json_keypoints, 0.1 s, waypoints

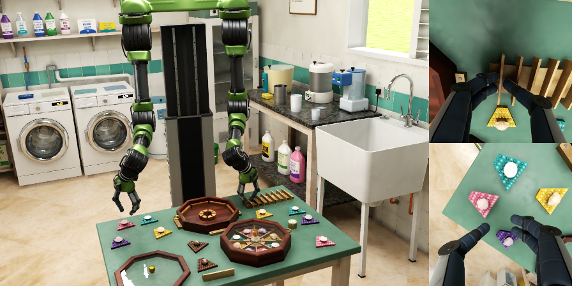R 431 -329 921, 0 0 -100, 54 84 0, 35, tips 0 -27 145, 12 25 147, -12 25 147. L 333 208 852, 0 0 -100, -18 98 0, 7, tips 0 13 145, 12 -12 146, -12 -12 146. Base. Camera 2063 -218 1747, -93 15 -33, 17 98 -4
{"right": {"points": [432.1, -329.6, 1041.2, 416.5, -352.5, 921.2, 446.5, -306.0, 921.2], "thumb": [0.0, -27.0, 145.4], "index": [11.5, 25.4, 146.5], "middle": [-11.5, 25.4, 146.5]}, "left": {"points": [333.0, 208.4, 972.2, 330.6, 221.3, 852.1, 335.5, 194.3, 852.3], "thumb": [0.0, 12.8, 145.1], "index": [11.5, -11.8, 146.4], "middle": [-11.5, -11.8, 146.4]}, "base": [0.0, 0.0, 0.000]}

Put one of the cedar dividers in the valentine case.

{"right": {"points": [431.5, -329.1, 1041.2, 416.5, -352.4, 921.3, 446.4, -306.0, 921.2], "thumb": [0.0, -26.9, 144.6], "index": [11.5, 25.8, 146.6], "middle": [-11.5, 25.8, 146.6]}, "left": {"points": [333.2, 208.1, 968.5, 331.4, 217.4, 848.4, 335.1, 197.8, 848.5], "thumb": [0.0, 9.3, 145.1], "index": [11.5, -6.8, 146.4], "middle": [-11.5, -6.8, 146.4]}, "base": [-0.2, 0.5, 0.000]}
